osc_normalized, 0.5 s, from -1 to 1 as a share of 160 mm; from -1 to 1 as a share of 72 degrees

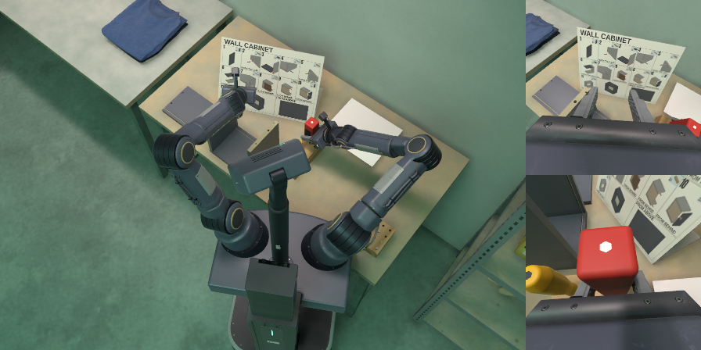R 529 -20 138, 38 65 -66, 86 -51 0, 47. L 536 219 377, 76 2 -65, 3 -100 0, 50. Base. Camera -552 -105 1924, 44 11 -89, 17 -98 -4

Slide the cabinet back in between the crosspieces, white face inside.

[0.000, 0.000, 0.000, 0.000, 0.000, 0.000, -0.27, 0.000, 0.000, 0.000, 0.000, 0.000, 0.000, 0.09, 0.000, 0.000, 0.000]
